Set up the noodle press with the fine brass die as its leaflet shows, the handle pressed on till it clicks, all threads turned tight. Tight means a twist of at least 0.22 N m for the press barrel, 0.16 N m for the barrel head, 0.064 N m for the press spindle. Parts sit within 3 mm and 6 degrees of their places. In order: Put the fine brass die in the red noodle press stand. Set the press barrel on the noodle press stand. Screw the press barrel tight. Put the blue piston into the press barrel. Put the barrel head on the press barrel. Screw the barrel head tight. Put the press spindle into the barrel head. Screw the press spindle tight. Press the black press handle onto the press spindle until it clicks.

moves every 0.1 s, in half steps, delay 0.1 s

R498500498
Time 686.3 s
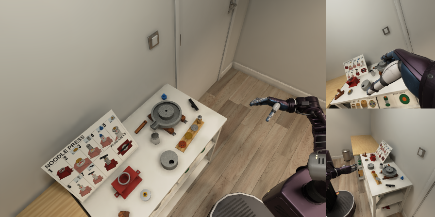C554 R593688380417535457451489586081t513490603i518589604m503590605r489590602l476588586e682729372

hold
Ri501500500r500491501l500498501
Rm501500500r500464495l502480506
Ri502500500m502500500r502447473l505455497
Rr502458456l506449473
Rr502481463l503469461
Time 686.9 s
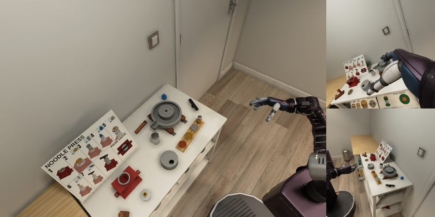C554 R593688380417534457451489586081t513490603i519589604m504590605r489552595l478564591e682729372

Rl501490471
Rl500500487
Rr500501496l501500495
R498496498
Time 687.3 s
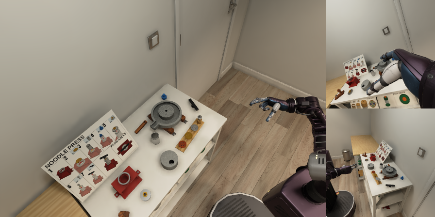C554 R593688380417534457451489586081t513489603i520589604m505590605r491533558l482532552e682729372

R498490498r500500498e500490500
R498480500e500482500
R498470500e500472498
R498460498e500462498
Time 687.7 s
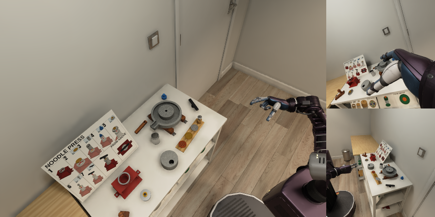C554 R593686380417535457451489586081t513489603i520589604m505590605r492534556l482532550e682728372

R498452498e500454500
R498444498e500446504
R496446498e500448504
R498448498e500448502
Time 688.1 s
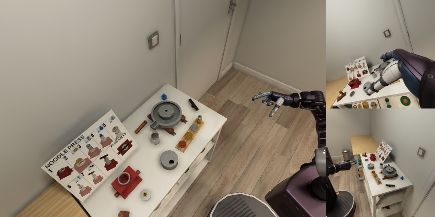C554 R593677380417535457451489586081t513489603i520589604m505590605r492533556l482532550e682719372

R498454500e500456498
R498452500e500454498
R498452498e500452498
R498450498e502450500
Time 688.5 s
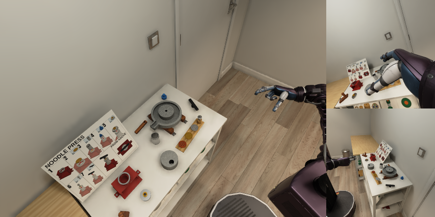C554 R593668380417535457451489586081t513489603i520589604m505590605r492533556l482532550e682710372

R498456498e502458498
R496456498e500458500
R496456498e500458500
R498456498e500456500
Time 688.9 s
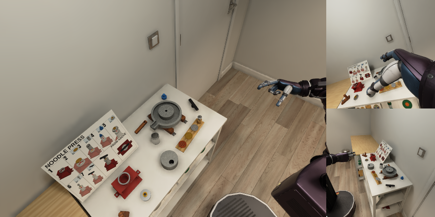C554 R593659380417534457451489586081t513489603i520589604m505590605r492533556l482532550e682700373

R498460500e500462498
R498460500e500462496
R498456498e500456498
R498454498e502456498
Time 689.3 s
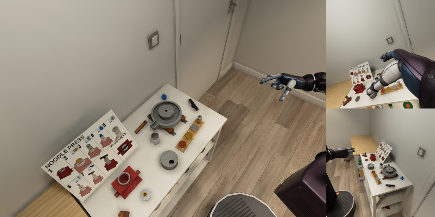C554 R593651380417535457451489586081t513489603i520589604m505590605r492533556l482532550e682692373

R498454498e500454500
R498456498e500458498
R498456498e500456498
R496456498e500456498
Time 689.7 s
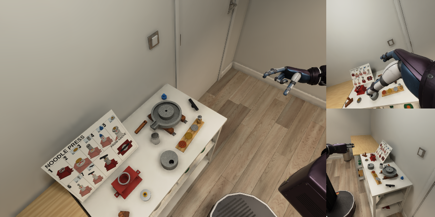C554 R593642380417535457451489586081t513489603i520589604m505590605r492533556l482532550e682684373

R496454498e500454500
R498456498e500456498
R498454498e500456498
R498452498e500454500
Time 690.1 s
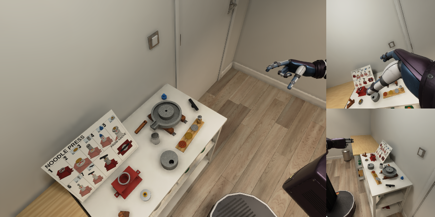C554 R593633380417535457451489586081t513489603i520589604m505590605r492533556l482532550e682673372

R496454498e500456500
R498460498e502460496
R498466498e503466492
R498474498e501474492
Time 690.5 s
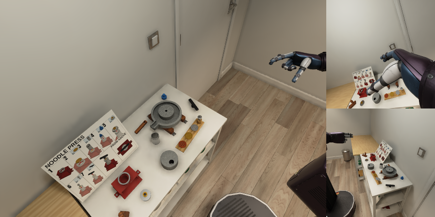C554 R593625380417535457451489586081t513489603i520589604m505590605r492533556l482532550e682667372

R496486498
hold
hold
hold
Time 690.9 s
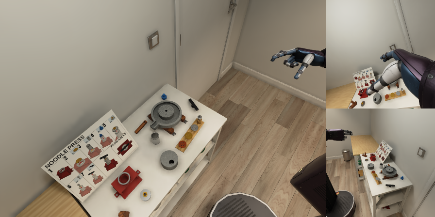C554 R593622380417534457451489586081t513489603i520589604m505590605r492533556l482532550e682663372

hold
R498498498
B500500501
B504499507
B511497519
B519495534
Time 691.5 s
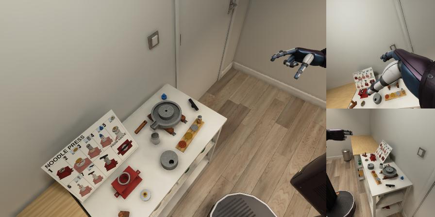C554 R592622380417534456450489586081t513489603i520589604m505590605r492533556l482532550e682663372

B527493549
B533492560
B539491569
B542490575
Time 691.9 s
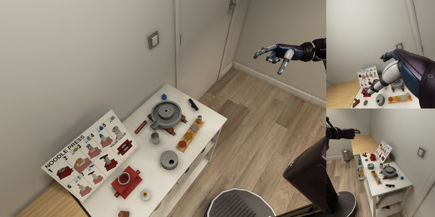C554 R574622388424534444438489578081t513489603i520589604m505590605r492533556l482532550e659663397

B544490578
B544490579
B542491576
B539491570
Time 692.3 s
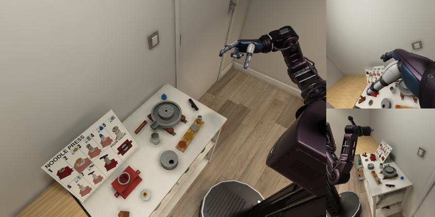C554 R548622393437534431424489564081t513489603i520589604m505590605r492533556l482532550e635663416

B535492562
B529493552
B521495539
B513496524
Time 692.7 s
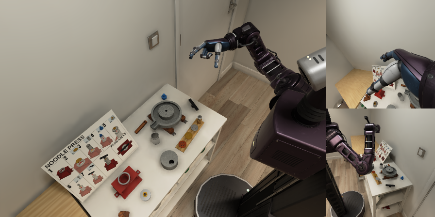C554 R523622394450534420414489549081t513489603i520589604m505590605r492533556l482532550e604663432

hold
hold
hold
hold
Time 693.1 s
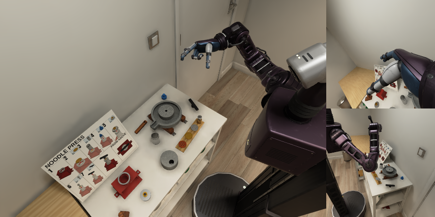C554 R518622393454535418412489545081t513489603i520589604m505590605r492533556l482532550e597663435

hold
hold
hold
hold
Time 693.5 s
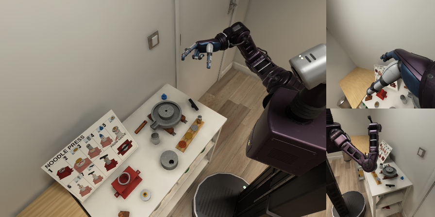C554 R518622393454534418412489546081t513489603i520589604m505590605r492533556l482532550e597663435

hold
R498500496498500500500
R497500494490498499500
R493500487474496496500e500512494
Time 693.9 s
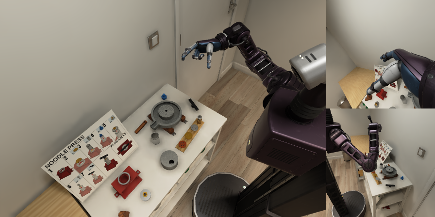C554 R518622393454534418412489546081t513489603i520589604m505590605r492533556l482532550e597663434

R490498481456494492500e503520492
R486498479437492489500e499528486
R482498478419488485500e498540480
R479498482401486480500e502548474
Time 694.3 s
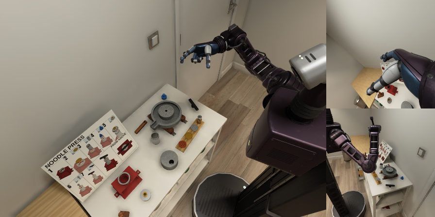C554 R516621390458513410410505543081t513489603i520589604m505590605r492533556l482532550e597667433

R477500492384484474500e503554466
R473504506368482469500e507562458
R470514522352478464500e510566451
R467530539341476461500e517568443
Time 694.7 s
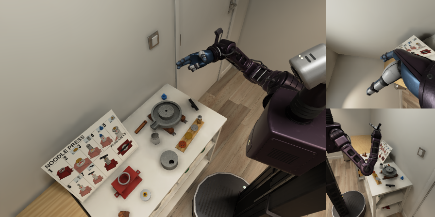C554 R512619389464453419411543515081t513489603i520589604m505590605r492533556l482532550e597677427

R463554553333476458500e521568436
R464582565325474457500
R466612569317474461500
R474644566312478464500
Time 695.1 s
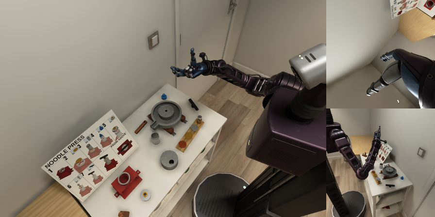C554 R505627402452413495428543446081t513489603i520589604m505590605r492533556l482532550e600690415

R483674555312484470500e543550413
R499696538315494477500e546544409
R515706515323504483500e546534409
R529710492330512488500e547524414
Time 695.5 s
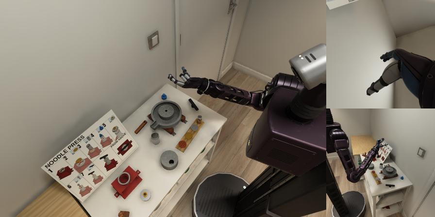C554 R501660416434472570438467429081t513489603i520589604m505590605r492533556l482532550e608700398

R543704471342522491500e545516417
R554688454356532494500e542510423
R561670441372538493500e540504429
R564646435390540493500e535500437
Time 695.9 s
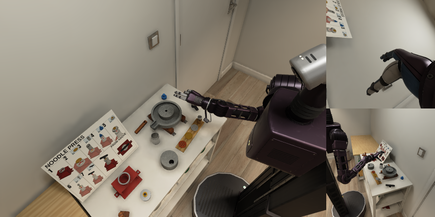C554 R509702412444554562430428500081t513489603i520589604m505590605r492533556l482532550e617704382

R562620435410538493500e531496444
R555594442428534492500e524496456
R544568451446528494500e517496465
R529546464464522495500e510498477
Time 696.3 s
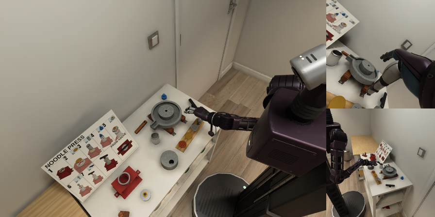C554 R522728399458586528436450558081t513489603i520589604m505590605r492533556l482532550e623703370

R516526479480514496500
hold
hold
hold
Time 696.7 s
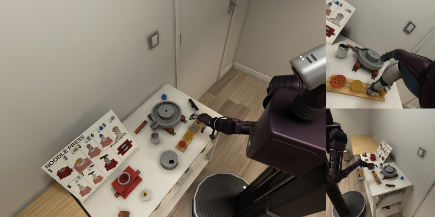C554 R526735394463591517442463572081t513489603i520589604m505590605r492533556l482532550e624703367

hold
R498500498
R496500496
hold
R496498498
hold
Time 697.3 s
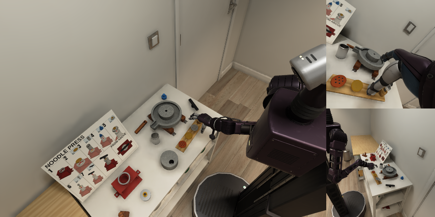C554 R526735393463591517442463572081t513489603i520589604m505590605r492533556l482532550e624703367

hold
hold
R488530503495500488500t500508501i500492501m500492500
R475562506488500475500t500512501m500488500
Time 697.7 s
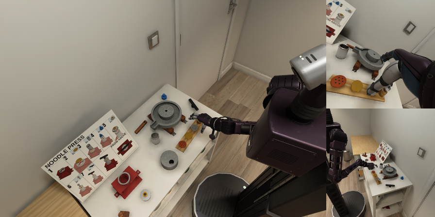C554 R526735393463591517442463572081t513490603i520588604m505589605r492533556l482532550e624703367

R461600511481500460500t500507501i500494501
R453620514478500452500t500504500i500495500
R457610512482498456500t500510501i500494501m500496500r500500499l500501499
R467584509485498465500t500502500i500498500m500499500r500501500l500501500e419510527
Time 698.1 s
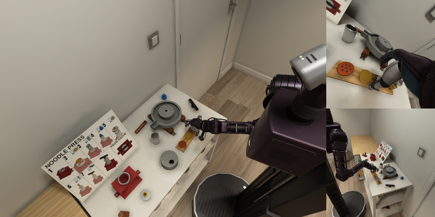C554 R520755395488599505435488575066t513500605i520578606m505578605r492533556l482532550e611707371

R484544503492500479500t500509500i500497500m500495500r500500499l500500499e454504518
Rt500496499i500501499m500501500r500500501l500500501
Rm500502500
hold
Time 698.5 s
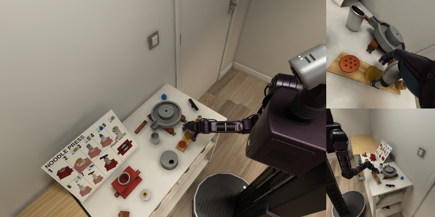C554 R517763396500600500434500576059t513505605i520576605m505575605r492534556l482533550e600709375

Rt500498500
R498508500r500500499
R498520498
R498528498e495498512
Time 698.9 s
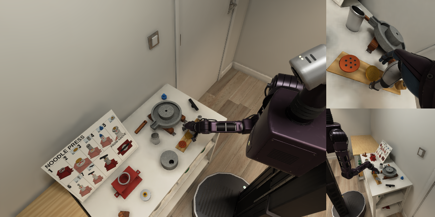C554 R517764396500600500434500575064t513501604i520577605m505578605r492534556l482533550e600709375

R498530498e494496520
R500524500t500505500i500494500m500495500e497496518
R500516498
R498508498t500505500i500494500m500495500
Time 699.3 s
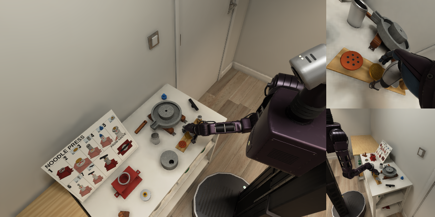C554 R517769396500600500434500575059t513503604i520574605m505575605r492534555l482533550e599708377

Rt500505500i500494500m500495500
Rt500505500i500495500m500495500
Rt500504500i500495500m500495500
Rt500504500i500495500m500495500
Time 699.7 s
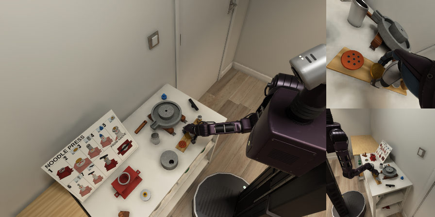C554 R517770396500600500434500575046t513509604i520568605m505569605r492534555l482533550e598708377

Rt500499500i500500501m500495500
Ri500501500m500498500
Rt500505500i500498500l500500499
Rt500509499i500496499m500498499r500500498l500500498
Rl501500498
Rt500508499i500496499m500496499r500500497l501500498
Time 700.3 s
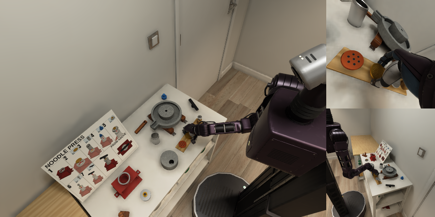C554 R517769396500600500434500575043t513510604i520566605m505566605r492534554l482533549e598708377

R498486500500494500500l501500498
R496460500500484500500r500500498l500500498
R485430509500468500500i499496500r500500498l500500498
R464408519500448500500
